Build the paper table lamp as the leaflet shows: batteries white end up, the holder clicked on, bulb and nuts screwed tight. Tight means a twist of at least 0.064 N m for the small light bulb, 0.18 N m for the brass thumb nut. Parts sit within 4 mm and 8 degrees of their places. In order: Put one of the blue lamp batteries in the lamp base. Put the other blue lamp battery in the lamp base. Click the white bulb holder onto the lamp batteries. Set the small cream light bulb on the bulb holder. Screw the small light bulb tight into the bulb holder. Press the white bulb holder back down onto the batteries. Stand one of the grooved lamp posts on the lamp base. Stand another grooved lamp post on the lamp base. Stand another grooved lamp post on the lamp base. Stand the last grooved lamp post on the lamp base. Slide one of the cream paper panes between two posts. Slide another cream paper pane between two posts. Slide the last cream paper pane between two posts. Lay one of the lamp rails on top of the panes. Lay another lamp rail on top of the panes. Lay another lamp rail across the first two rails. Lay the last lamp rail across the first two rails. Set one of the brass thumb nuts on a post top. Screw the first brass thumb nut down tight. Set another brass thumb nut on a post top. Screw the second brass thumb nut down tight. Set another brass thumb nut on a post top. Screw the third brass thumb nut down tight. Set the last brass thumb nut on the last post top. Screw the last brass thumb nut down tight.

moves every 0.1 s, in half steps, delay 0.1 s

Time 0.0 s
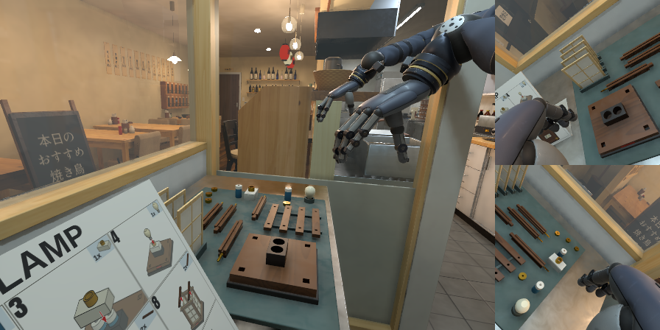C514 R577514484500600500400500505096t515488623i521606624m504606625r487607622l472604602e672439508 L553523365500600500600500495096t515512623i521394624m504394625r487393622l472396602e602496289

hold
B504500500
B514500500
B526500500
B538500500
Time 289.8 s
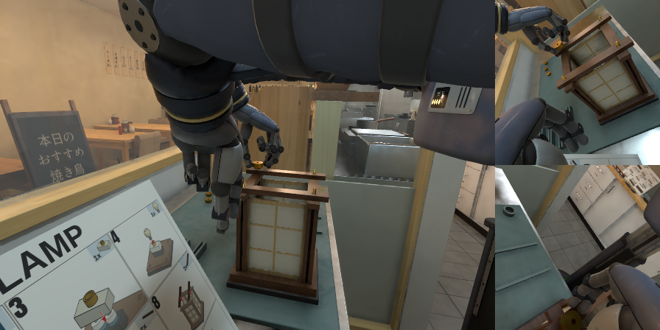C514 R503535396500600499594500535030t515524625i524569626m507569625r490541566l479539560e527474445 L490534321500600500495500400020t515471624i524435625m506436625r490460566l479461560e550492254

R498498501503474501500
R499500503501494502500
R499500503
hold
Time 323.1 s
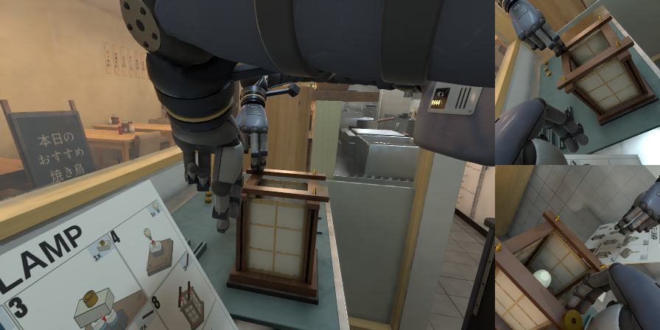C514 R502535396500600500503500400029t515525624i524569625m507569625r490541563l478540557e545472482 L490534321500600500495500400020t515471624i524435625m506436625r490460566l479461560e550492254

R501498497500494500500r500500502l500500501
Rl501500501
Rt500502500i500498500m500499500r500499502l501499501
R501502502t500505500i500495500m500495500
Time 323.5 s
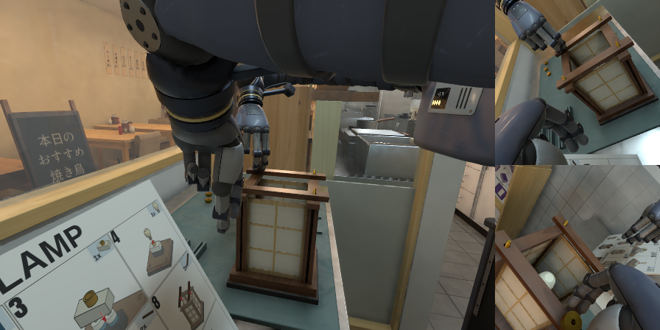C514 R503535395500600500509500400030t515525624i524569625m507570625r490541565l479540559e544474481 L490534321500600500495500400020t515471624i524435625m506436625r490460566l479461560e550492254

R500504500i500495500
R502504499t500499500i500495500m500495500
Rt500499500i500495500m500495500
Ri500495500m500495500
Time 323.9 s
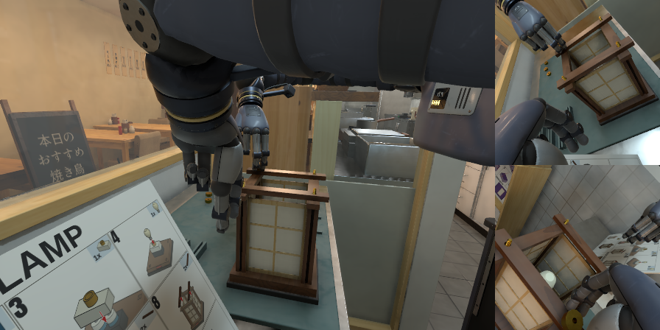C514 R503536396500600500509500400022t515526625i524563626m507564625r490540566l479539559e544475481 L490534321500600500495500400020t515471624i524435625m506436625r490460566l479461560e550492254

Ri499500500m500495500
Rm500495500
Rt501508499i499495499m500498499
Rt502519495i499490497m499494496r500500498l500501498
Rt503527491i498486495m499489494r500500497l501500497
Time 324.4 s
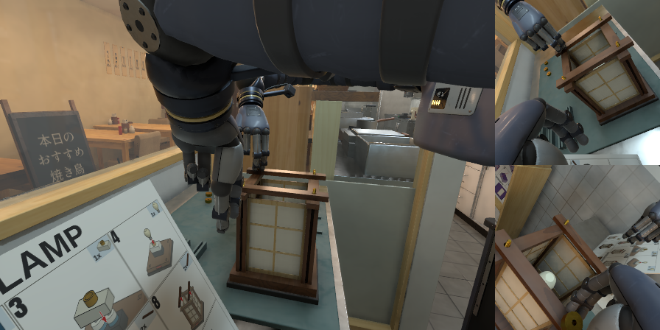C514 R503536395500600500509500400020t515526625i523561626m507560626r490540566l479539559e544475481 L490534321500600500495500400020t515471624i524435625m506436625r490460566l479461560e550492254

R500502500500508500500t503527490i498485494m499488494r500500497l501500497
R500502500500518500500t503527490i498484494r500500497l501500497
R501500502500522500500t504526491r500500497
R501500502500524500500r500500497l500500498
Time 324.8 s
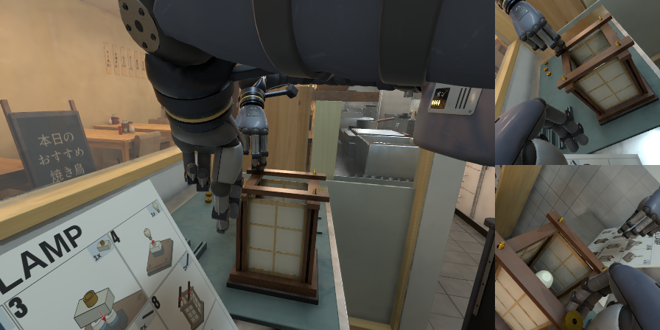C514 R503536395500600500500500400017t513528624i524560626m506560625r490540562l479539555e545474482 L490534321500600500495500400020t515471624i524435625m506436625r490460566l479461560e550492254

R500500500500526500500r500500497l500500498
R500500500500526500500
R500500500500524500500t508526491m499487494r500501498l500501498
R500500500500524500500
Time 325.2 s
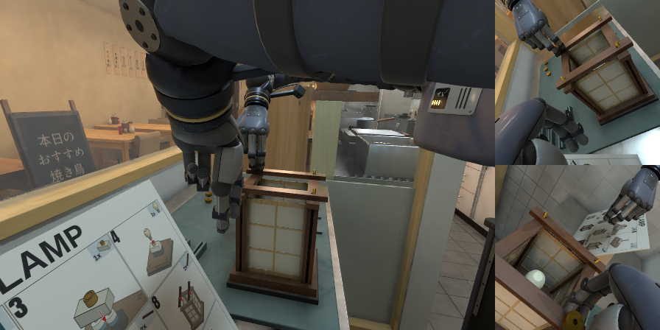C514 R503536395500600500481500402016t510528624i525559625m506560625r490540559l479539553e547472484 L490534321500600500495500400020t515471624i524435625m506436625r490460566l479461560e550492254

R500500500500526500500t511527491r500501498e504474500
R500500500500526500500
R500500500502524499500t511527491r499501499l500501499
R501500502502524499500
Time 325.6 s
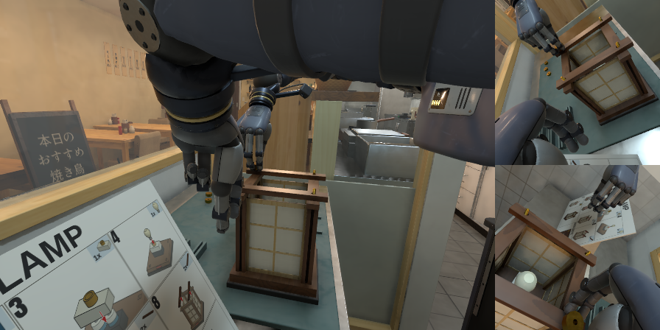C514 R503536395500600500463500407016t511528624i525558625m506561625r490541557l479540552e548467485 L490534321500600500495500400020t515471624i524435625m506436625r490460566l479461560e550492254

R501502502500526500500
R499502503500526500500t512527490m499485493r500502499l500501500
R499502503500518500500
hold
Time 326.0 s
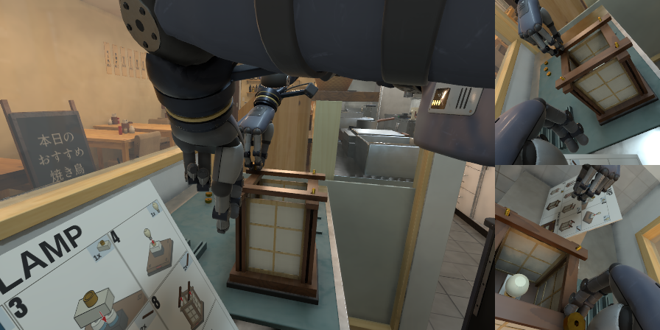C514 R503536395500600500447500415016t514528624i524556625m507562625r490542556l478542551e549464485 L490534321500600500495500400020t515471624i524435625m506436625r490460566l479461560e550492254

hold
R498502501502502499500t507524492i497491496
Rt503511497i499496498m499493497
R499502503t500499500i501500500m500501500
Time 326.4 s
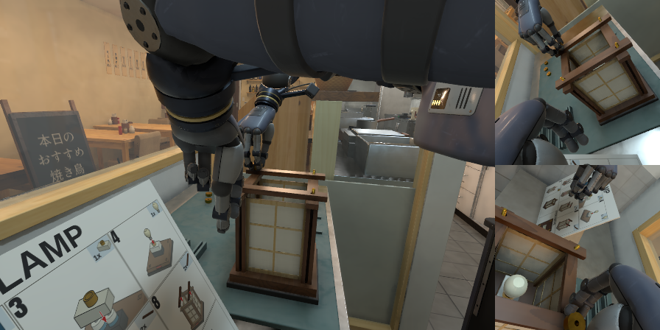C514 R503536395499600500446499416016t515528624i524557625m507562625r490543556l478542551e549463485 L490534321500600500495500400020t515471624i524435625m506436625r490460566l479461560e550492254

Rt500498500i501501500m500502500
Rt501497500i500503500m500503500
Rt501497500i500504500m500504500
Rt501496500i500510500m500505500r500499502l500499501
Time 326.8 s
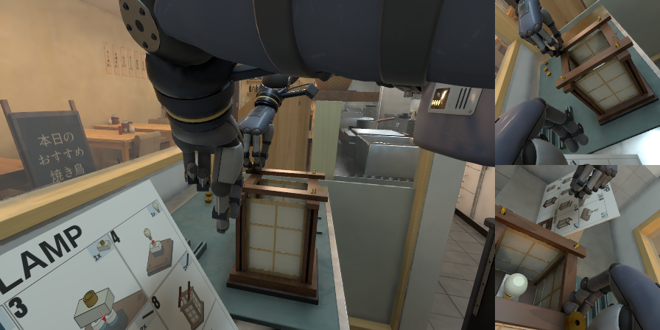C514 R503536396500600500446500416022t514525624i525559625m507565625r490543556l478542551e549463485 L490534321500600500495500400020t515471624i524435625m506436625r490460566l479461560e550492254

Rt500499500i499511500r500499504l501498505
Ri499507501r500497505l500499503
Rt500501500i499502501r500499506l501499505
Rl500499504
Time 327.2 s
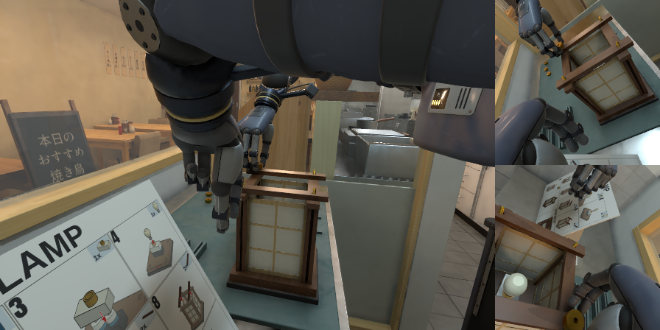C514 R502536396500600500446500416031t515524624i524570625m507569625r490541561l478540555e549463484 L490534321500600500495500400020t515471624i524435625m506436625r490460566l479461560e550492254

R500498500500490500500r500501503
R500498500500474500500r500500502
R500498500500458500500l501500501
R500498500500448500500r500499501
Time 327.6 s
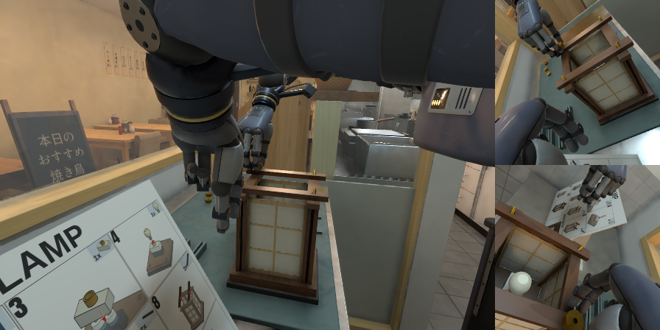C514 R502536396500600501457500409030t515524624i524569626m507569625r490541565l478539559e548464485 L490534321500600500495500400020t515471624i524435625m506436625r490460566l479461560e550492254

R500498500500444500500
R502498499500444500500r500500501e483532486
R502498499498460501500
hold
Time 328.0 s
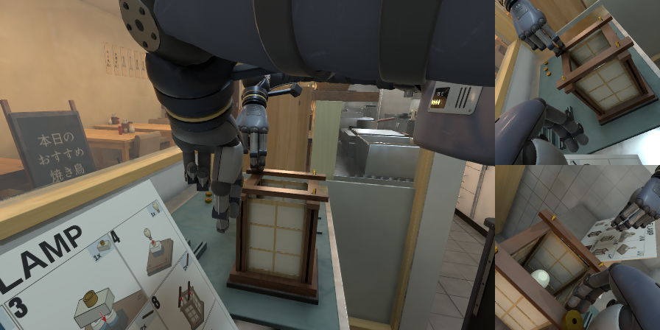C514 R503535395500600500497500400030t515524624i524569626m507569625r490540566l479539559e546472483 L490533321500600500495500400020t515471624i524435625m506436625r490460566l479461560e550492254

R500500500500496500500
hold
hold
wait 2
R501500502
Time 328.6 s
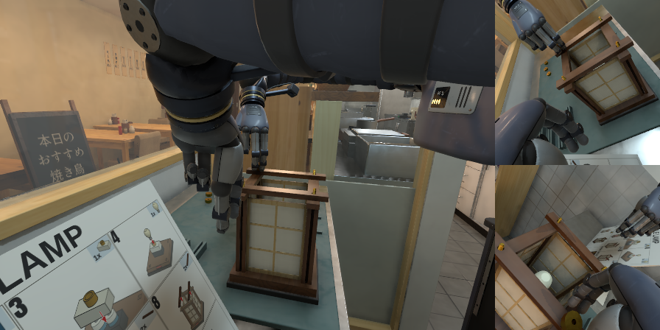C514 R503535395500600500501500400030t515524624i524569626m507569625r490540566l479539559e545473482 L490534321500600500495500400020t515471624i524435625m506436625r490460566l479461560e550492254

R501502502
hold
hold
R500502500t500501500i500497500m500498500
R498502501t500505500i500494500m500495500
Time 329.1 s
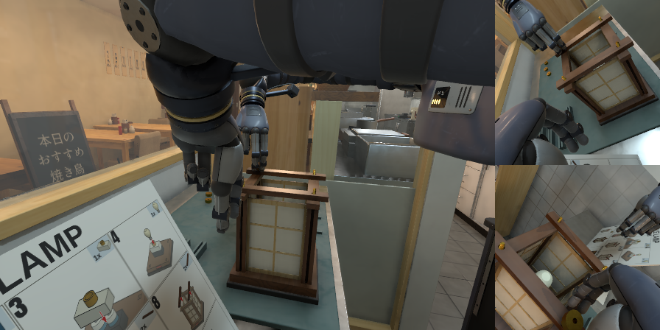C514 R503535396500600500501500400030t515524624i524569626m507569625r490540566l479539559e545473483 L490534321500600500495500400020t515471624i524435625m506436625r490460566l479461560e550492254

Ri500494500m500495500
R500500500t500504500i500494500m500494500
Rt500501500i500494500m500494500
Rt500499500i500499499m500494500
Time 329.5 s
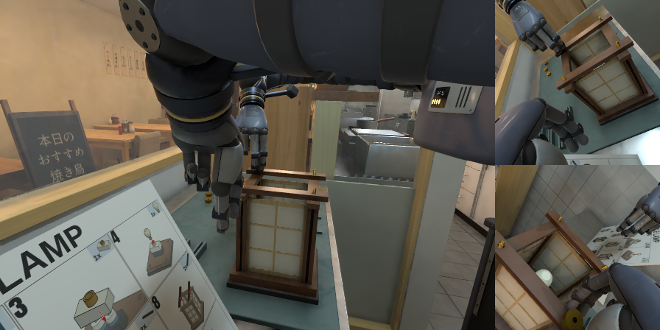C514 R502536396500600500501500400021t515528624i524564626m507564626r490540566l479539559e545473483 L490534321500600500495500400020t515471624i524435625m506436625r490460566l479461560e550492254

Rt500501500i500497499m500499500
Rt501512497i499493498m499497498r500500499l500500499
Rt502522494i498489497m499493496r500500497l500500497
R500500500500502500500m499492496
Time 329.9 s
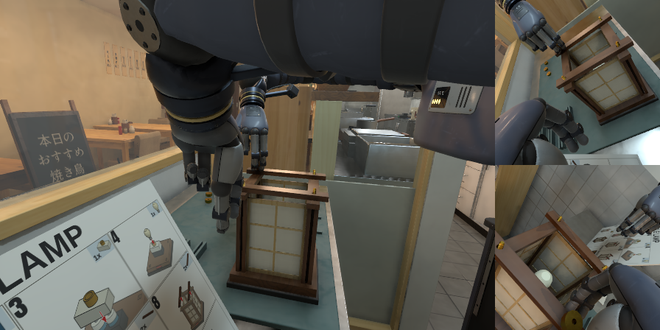C514 R502536396500600500501500400019t515527625i524561626m506561626r490540566l479539559e545473483 L490534321500600500495500400020t515471624i524435625m506436625r490460566l479461560e550492254

R500500500500512500500t502520494i498488496m500492496r500500497l501500497
R500500500500522500500r500500497l501501498e507482506
R501500502500524500500t503520493m500491496l501501498
R501500502500524500500t504521493i498488496r500500497l500500498
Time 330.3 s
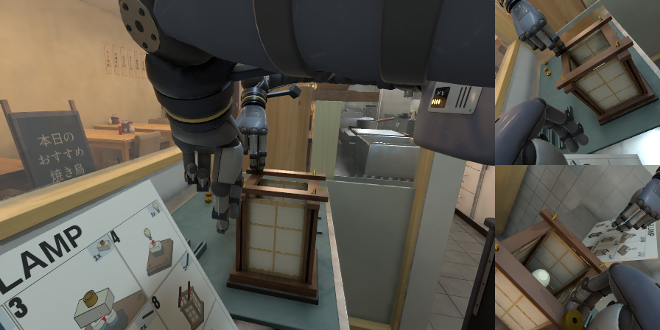C514 R502536396500600500492500400017t513529624i524561626m506560625r490540562l479540555e546472483 L490534321500600500495500400020t515471624i524435625m506436625r490460566l479461560e550492254

R500500500500526500500l500500498
R500500500500526500500t507522493m499490496r500501497l500500498
R500500500500526500500t508524492i497487496m499488495l500501498
R500500500500526500500t509526490i497486495m499487494r500501498
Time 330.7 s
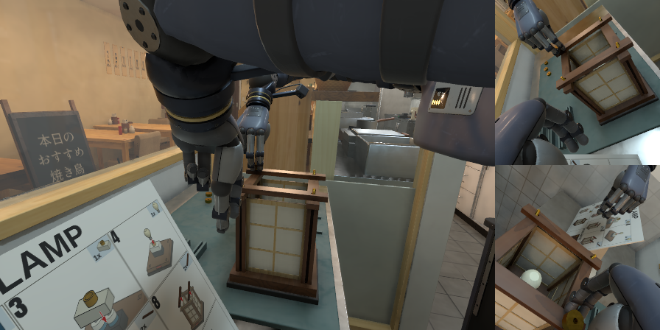C514 R502536396500600500473500404016t511529624i524560626m506561625r490541559l479540553e548468485 L490534321500600500495500400020t515471624i524435625m506436625r490460566l479461560e550492254

R500500500500526500500t510527490e503472497
R499500503500524500500t512527491r499501499l500501499
R499500503500516500500t514526490i497488495m499485493r499501499
hold
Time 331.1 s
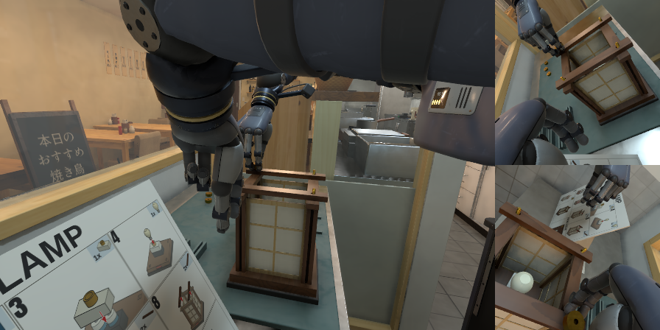C514 R503536396500600499456499410016t508530624i524558625m506562626r490542557l479541551e548463484 L490534321500600500495500400020t515471624i524435625m506436625r490460566l479461560e550492254

Rt516527490r500501499
hold
Rt513521494i498491497m499488495
R498500501503502501500t505507499i499497499m500496499
Rt500499500i500501500m500501500r500499500
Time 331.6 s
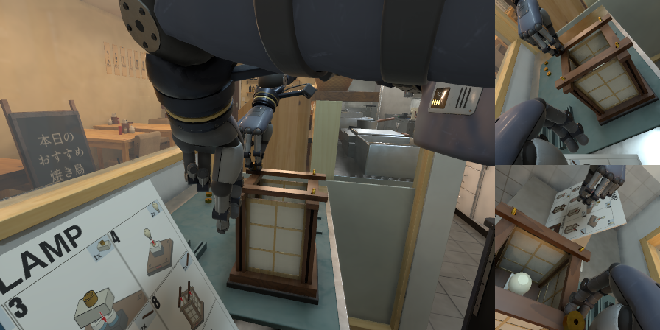C514 R503536396500600499454499411016t508530623i524558625m506562626r490543556l478542551e549463484 L490534321500600500495500400020t515471624i524435625m506436625r490460566l479461560e550492254

Rt500498500i500502500m500502500
Rt500497500i500503500m500504500
Rt501496500i500504500m500505500
Rt504495500i500509499m500505499r500498503l500498504
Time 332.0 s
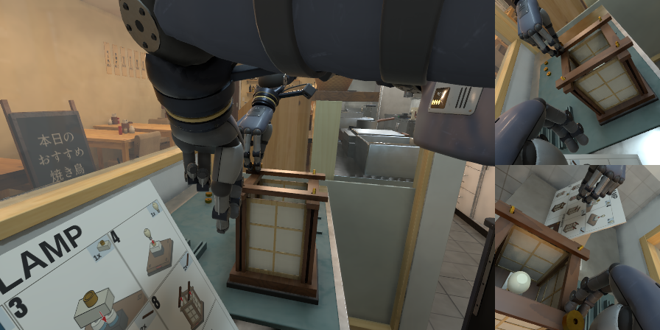C514 R502536396499600500453500412021t507527624i525561626m506564626r490542556l478542551e548462484 L490534321500600500495500400020t515471624i524435625m506436625r490460566l479461560e550492254

Rt506498501i499508500r500499506l500499503
Rt506500501i499505500r500499505l501498506
Rl501499504
R500500500500498500500r500500502l500500503
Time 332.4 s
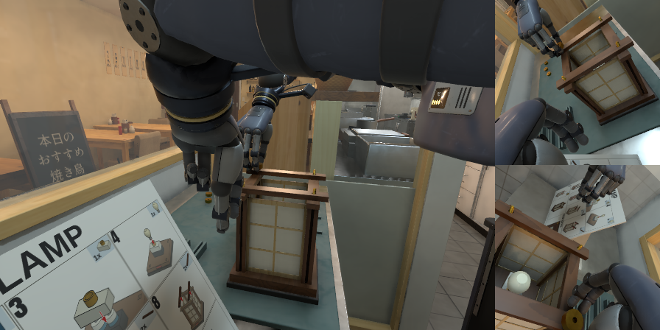C514 R502536396499600500453500412031t513523624i524570625m506569625r490540561l478540555e548462484 L490534321500600500495500400020t515471624i524435625m506436625r490460566l479461560e550492254

R503500501500482500500r500500502l500500502
R503498501500466500500t501500500r500500502l500500502
R501498502500458500500r500500502
R500500500499458498500r500500502
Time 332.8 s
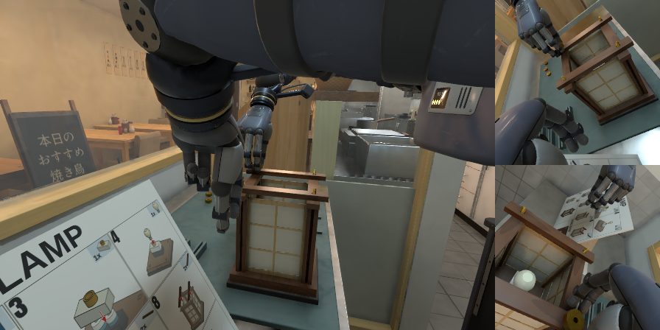C514 R503536396499600500465500406031t514524625i524570625m506569625r490540564l478539558e548465485 L490534321500600500495500400020t515471624i524435625m506436625r490460566l479461560e550492254

R500500500499458498500r500500502
R500498500500460500500
R502498499500476500500
R502500499500492500500
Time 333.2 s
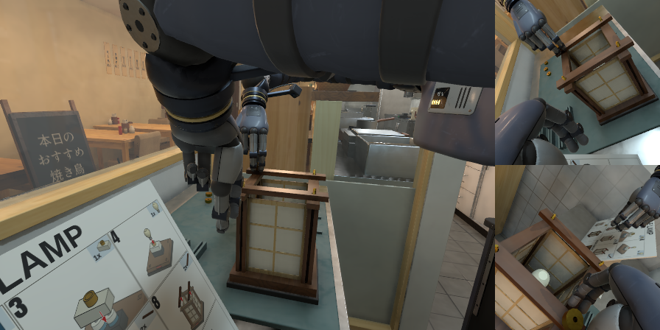C514 R503535396500600500496500400031t515524625i524570625m506569625r490540566l478539559e546472483 L490534321500600500495500400020t515471624i524435625m506436625r490460566l479461560e550492254

hold
hold
Rt500505500i500496500m500496500
R497502499t500506500i500495500
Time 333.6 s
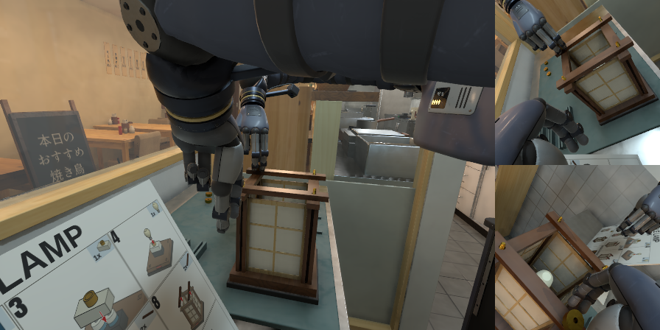C514 R503535396500600500500500400030t515524625i524570625m506569625r490540566l478539559e545473483 L490534321500600500495500400020t515471624i524435625m506436625r490460566l479461560e550492254

Ri500495500m500496500
Ri500495500m500496500
Rt500500499i500495500m500496500
Ri500499500m500496500
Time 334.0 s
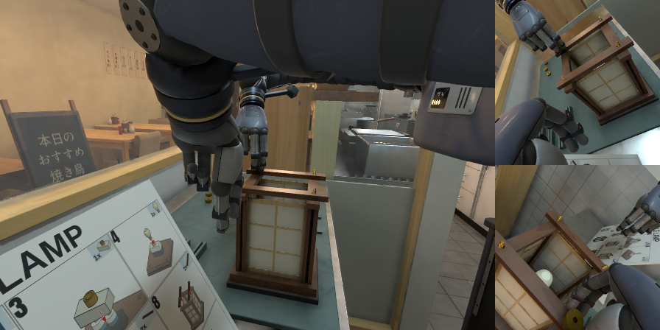C514 R502536396500600500500500400021t515528625i524564626m506564625r490540566l478539559e545473482 L490534321500600500495500400020t515471624i524435625m506436625r490460566l479461560e550492254

Ri500501500m500495500
Ri499498500m500500499
Rt501511498i499493498m500497498r500500499l501500499
R500500500500502500500t502519495i498489497m500493497r500500497l501500497
R500498500500510500500t501517495i499492497e503484501
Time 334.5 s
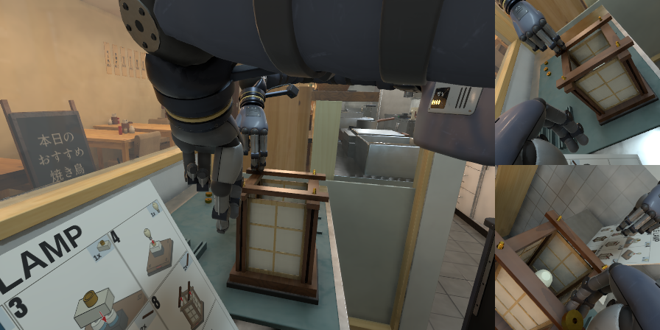C514 R502536396500600500500500400019t515528624i524562626m506561625r490540566l479539559e545473482 L490534321500600500495500400020t515471624i524435625m506436625r490460566l479461560e550492254

R500498500500520500500t502518495i499490497m499492497r500500497e507480506
R500500500500526500500r500500497l500500498
R501500502500526500500i498490497l500500498
R500500500501526502500t504519494r500500497l500501498
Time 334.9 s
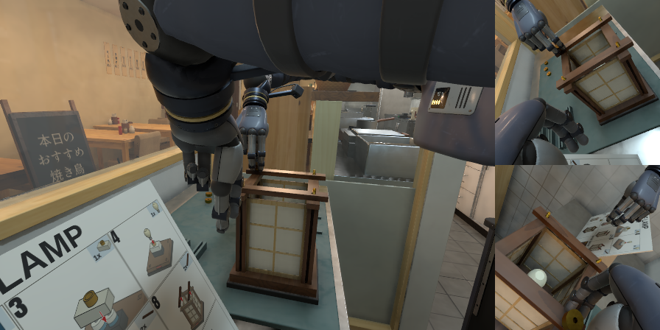C514 R502536396500600500484500401017t513529624i525561625m506561625r490540562l479540555e546470483 L490534321500600500495500400020t515471624i524435625m506436625r490460566l479461560e550492254

R500500500500526500500t505520493i497490496m500491496r500500497l500501498
R500500500500524500500t507523492i498489496m500489495l500501498
R500500500500526500500t509525491i498488495m500488494r500501498l500501498
R500498500500526500500i498489496r500501498l500501498e505468498
